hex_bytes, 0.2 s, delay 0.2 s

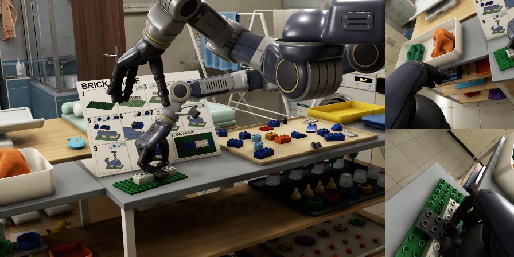R -122 460 1303, 1 100 1, -77 1 -64, 8, tips 17 30 106, 18 62 107, 7 45 63, -10 43 56, -22 41 51. L -110 195 1021, 0 100 0, 81 0 -58, 96, tips 15 12 123, 21 -106 124, 4 -106 125, -13 -107 122, -28 -104 102. Base. Camera 487, -1 25 97, 100 3 0

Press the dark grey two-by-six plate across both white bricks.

7FA8017E0800800800EC77F977F8387ED887831800800800800800800800800800800800800800800800000800800800800800800800800800800800800800800800800800800
